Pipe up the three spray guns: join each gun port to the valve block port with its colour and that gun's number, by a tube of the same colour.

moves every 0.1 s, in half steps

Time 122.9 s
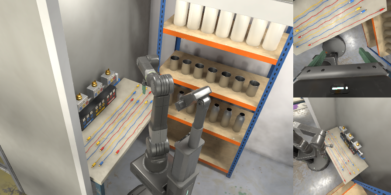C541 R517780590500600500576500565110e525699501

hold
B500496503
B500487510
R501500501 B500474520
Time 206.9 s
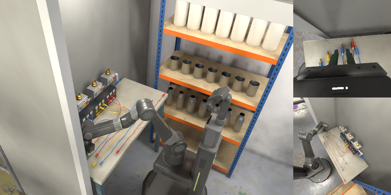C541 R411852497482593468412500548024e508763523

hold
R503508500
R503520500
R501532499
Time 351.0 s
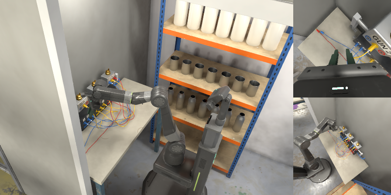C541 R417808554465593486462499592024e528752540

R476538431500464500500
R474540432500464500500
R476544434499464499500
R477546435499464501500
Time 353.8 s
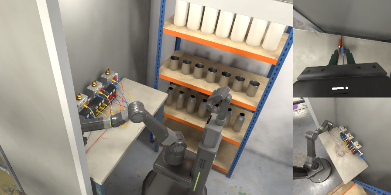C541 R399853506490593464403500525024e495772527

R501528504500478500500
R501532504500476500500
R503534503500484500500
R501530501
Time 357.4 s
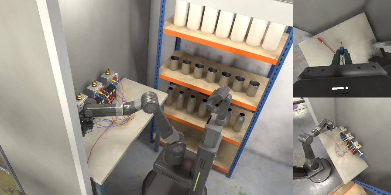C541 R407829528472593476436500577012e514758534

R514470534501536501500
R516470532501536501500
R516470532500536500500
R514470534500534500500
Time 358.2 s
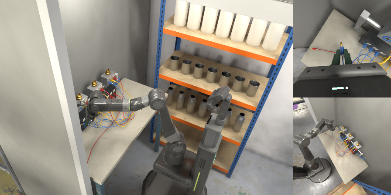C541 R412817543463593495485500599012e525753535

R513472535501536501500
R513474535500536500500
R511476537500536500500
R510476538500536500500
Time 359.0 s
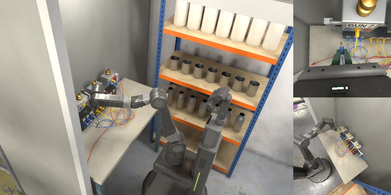C541 R414807560466593515539500592012e526752537

R482506541500524500500
R475514531501514501500
R480514520
R487508510500502500500
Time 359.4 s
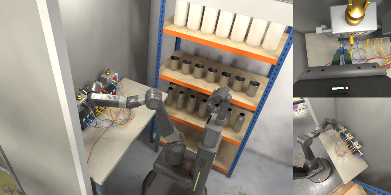C541 R409810566467593518548500588012e520755538

hold
R500500500
hold
hold
R494498506
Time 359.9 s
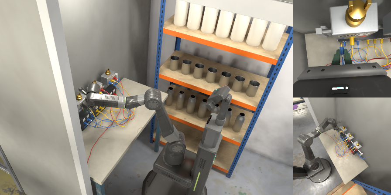C541 R409811566467593518548500588012e518756538

R487498510
R483498511
R483500511500500503500
R483500511501500504500
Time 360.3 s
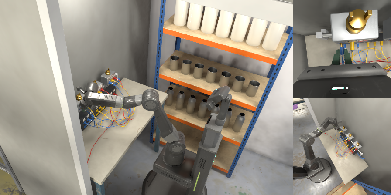C541 R405811568467593518548500588012e515758539

R480498511503500506500
R475500514
R473500516503500506500
R472500517
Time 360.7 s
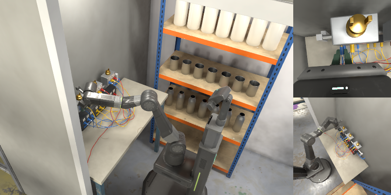C541 R403811569468593518548500588012e512759540

R472500517504500510500
hold
hold
hold
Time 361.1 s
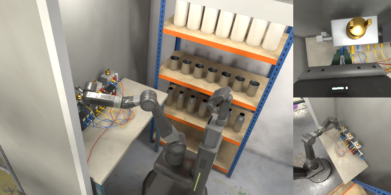C541 R402811569467593518548500588012e511760540

hold
R492500506501498504500
R501500501500498500510
R504498499500500500509
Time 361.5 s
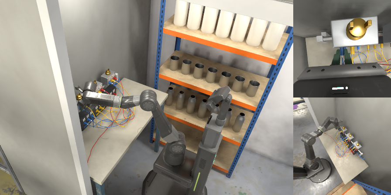C541 R402811569467593518548500588012e511759540

hold
hold
hold
R510500496503500506500
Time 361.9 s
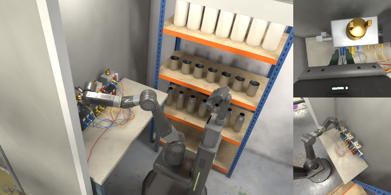C541 R402811569467593518548500588021e512759540

R518502493506500508500
R525500489506500511500
R525502489507500513500
R521502490507500513500
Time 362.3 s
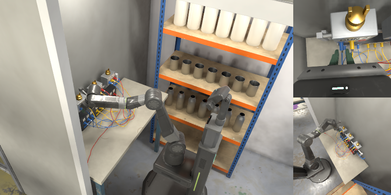C541 R406811567460589522548500588021e521755538

R517500491504500510500
R510500496
hold
hold
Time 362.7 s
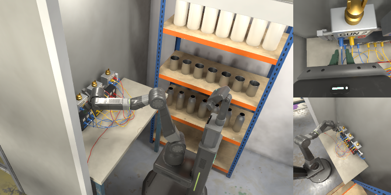C541 R408812566456587524548500588021e525753538

R503498500500500500488
hold
hold
hold
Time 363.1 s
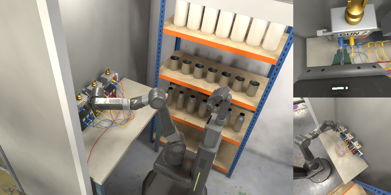C541 R408812566456587524548500588009e525753538

hold
hold
R499498504
R493498507
R486498509501500501500
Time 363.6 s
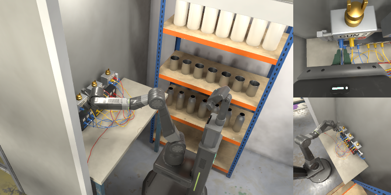C541 R407812567456587524548500588009e524753538

R484500510503500503500
R483500511503500506500
R476502516503500506500
R473502516503500506500
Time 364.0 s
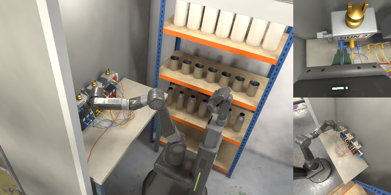C541 R406812567456586525548499588009e522754538

hold
hold
hold
hold
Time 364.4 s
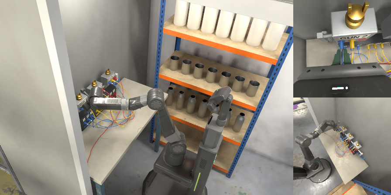C541 R406812567456587525548499587009e521754538

R486500509501498504500
R496500504500498503500
R500498503500500503500
R501498501500500503491
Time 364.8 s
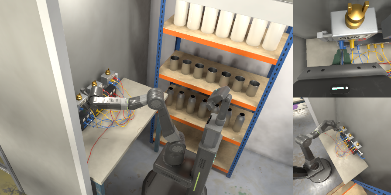C541 R406812567457587524548500588009e522754538

R501498501
hold
hold
hold
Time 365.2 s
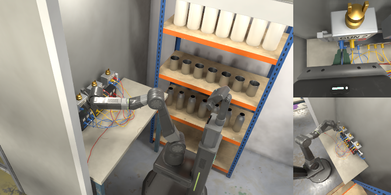C541 R406812567456587524548500588007e523754538

R506498500
R508498497
hold
hold
R507498499500500497517
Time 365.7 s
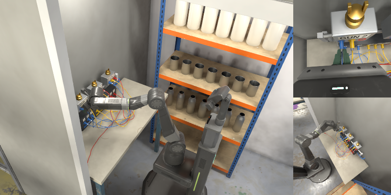C541 R406812567455586524548500588006e524753538

hold
hold
R504498499500500500500
hold
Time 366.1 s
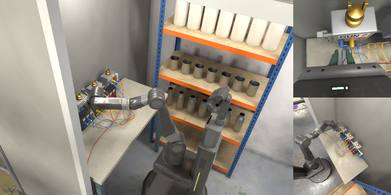C541 R407812567456586524548500588023e524753538

hold
hold
hold
R508488497
R517476491
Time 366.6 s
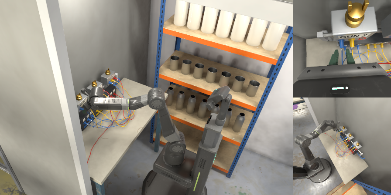C541 R407811567456587524548500588023e524753538

R530462479500494500500
R537456466500484500500
R531468455501474499500
R520488449501468499500
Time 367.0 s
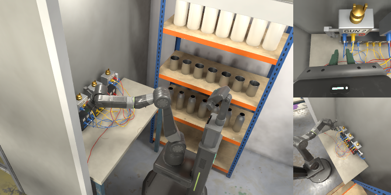C541 R413804560454587520538499593023e532750537

R510506448500466497500
R508512449501464496500
R505516449501464496500
R505520452501464499500
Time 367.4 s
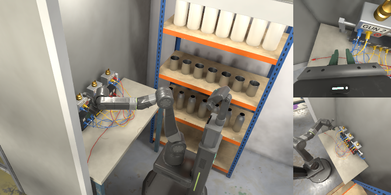C541 R415806548453588508512497599023e535749535

R504522453501464499500
R504522453500464497500
R501524453500464497500
R501526453500464497500
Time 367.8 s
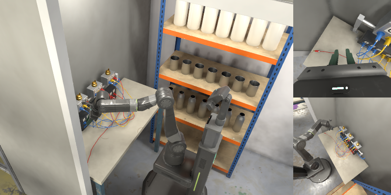C541 R415811538453588496485496599023e535749535

R503526455501464499500
R501526456501464499500
R501526456501464496500
R501528456501464496500
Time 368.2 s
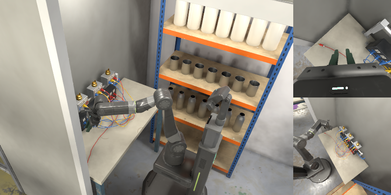C541 R415818528458590485458496591023e532750533

R503530458501464499500
R504528459501464499500
R503528458500464497500
R501530459500464497500
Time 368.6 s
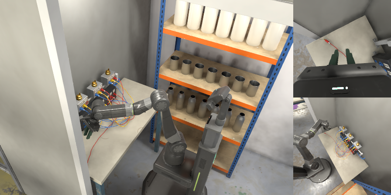C541 R416824518465590475435496576023e527752532

R503530460501464499500
R503530460503464497500
R503530460501464496500
R501532462500464497500
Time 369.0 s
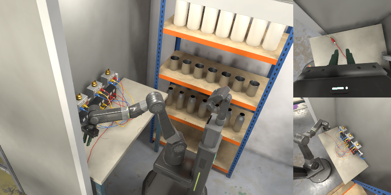C541 R416831510475592468417497555023e521755530

R503532463500464497500
R506532463501464499500
R504534465501466499500
R506534466500466497500
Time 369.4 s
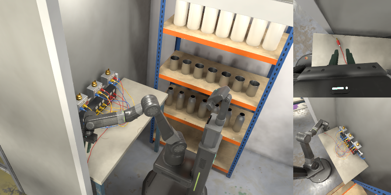C541 R416839501486592464405498531023e514759527

R504536465500464497500
R504536467501464499500
R504538470501472499500
R504536473501482499500
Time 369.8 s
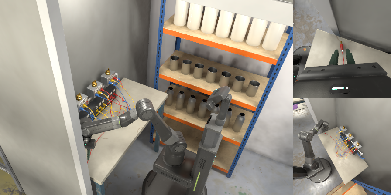C541 R416847494497593463400499507023e507763523

R504528482500490500500
R503516492
R503506497
hold
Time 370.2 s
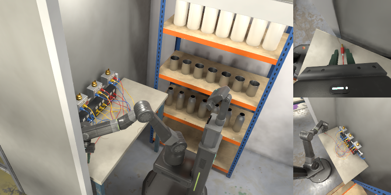C541 R417852491499593463400500502023e505765522

hold
hold
R501508501
R501520501
R501532501
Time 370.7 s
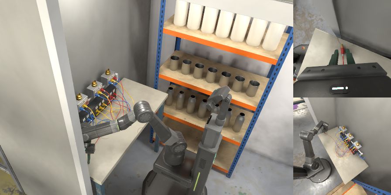C541 R417854491499593463400500502023e504766521

R501538501
R501536501
R501528501
R503518503
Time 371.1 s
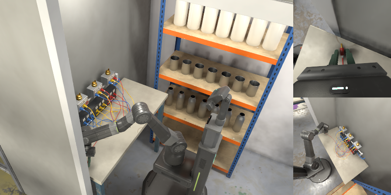C541 R416862491499593463400500502023e501768521

R501508501
R503502500
hold
R503498500500500500477
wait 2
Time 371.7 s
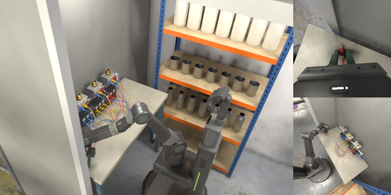C541 R416863491499593463400500502023e501768521

hold
hold
hold
hold
R501488501
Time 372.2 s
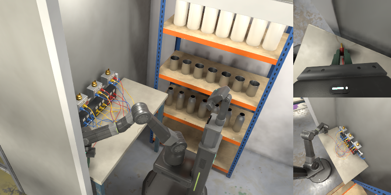C541 R417863491499593463400500502012e501768521

R503474503
R503458506
R503452508
R503456511
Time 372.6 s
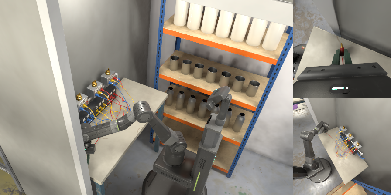C541 R417855493499593463400500502012e504766522

R503464511
R501480507
hold
hold
hold
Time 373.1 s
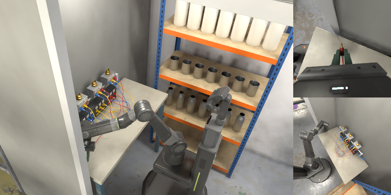C541 R417852494499593463400500502012e505765523

R503486506500502500500
R504474513500504500500
R507458527500514500500
R509448537500524500500
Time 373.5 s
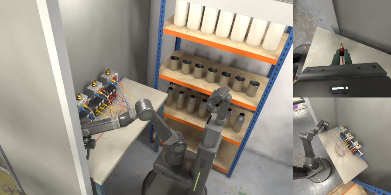C541 R417847497497593463400500507012e507763524

R509448540500530500500
R507454538500534500500
R509458540500536500500
R510458541500536500500
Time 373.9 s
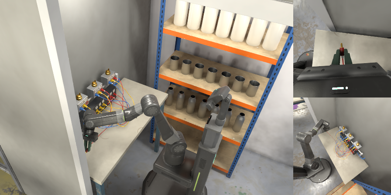C541 R418837505488593464405500532012e515758528

R509458542500536500500
R509460542500536500500
R509462545501536501500
R509464545501536501500
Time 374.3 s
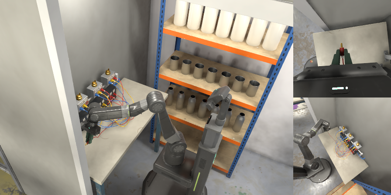C541 R420828515479593469417500556012e523754531

R510464547500536500500
R509464548500536500500
R510466549500536500500
R510468549500536500500
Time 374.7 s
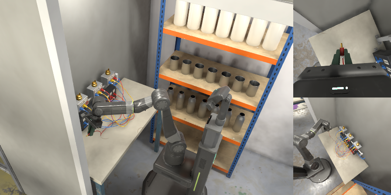C541 R421821525471593476436500577012e530751534

R510468549500536500500
R510470552500536500500
R510472552500536500500
R510472552501534499500
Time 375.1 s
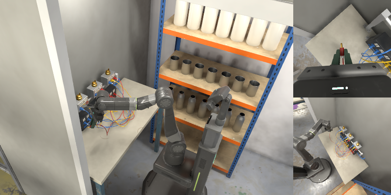C541 R423815536466593484459500591012e535749536

R509472554501534499500
R507476555501536501500
R507478555501536501500
R509478557500536500500
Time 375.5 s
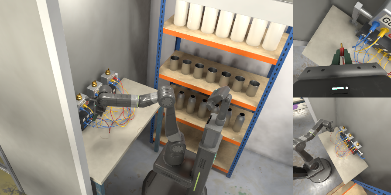C541 R424809548463593495485500599012e537749537

R507480558500536500500
R506484559500536500500
R504488558500536500500
R502490558500536500500
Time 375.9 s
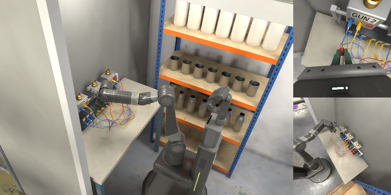C541 R425806561463593504512500599012e537749539

R497494559501536501500
R493500561501536501500
R486508559500534500500
R478514557500532500500
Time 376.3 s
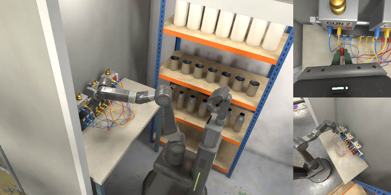C541 R424806572465593513535500594012e532750541

R472522545500522500500
R470524530500510500500
R479516518
R487508510
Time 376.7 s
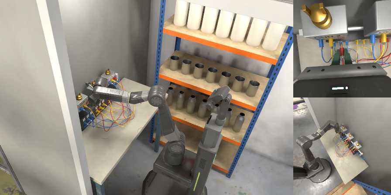C541 R417811581467593518548500588012e524753543

R496502501501500501500
hold
hold
hold
hold
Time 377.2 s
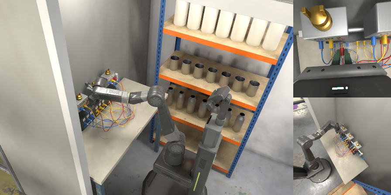C541 R416811581467593518548500588012e523754543

R496498504
R487498510
R483500511
R483498511
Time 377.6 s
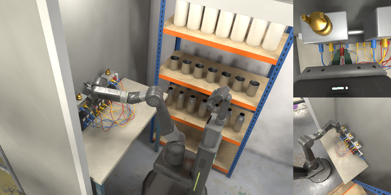C541 R413812583467593518548500588012e521755544

R483498511501500504500
R480500511
R477500514503500506500
R473500516
